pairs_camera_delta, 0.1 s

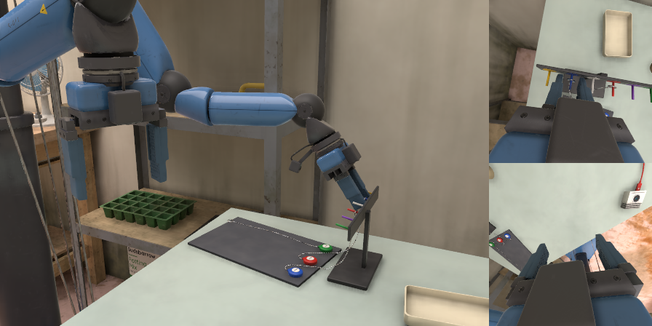R -156 20 553, 1 96 28, -79 18 -58, 94. L 250 78 939, 51 86 -2, -46 26 -85, 30. Camera 478, -1 -96 -28

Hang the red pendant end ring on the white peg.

R: position x=+0 y=+0 z=+0 | L: position x=+0 y=+0 z=+0 grip=-30
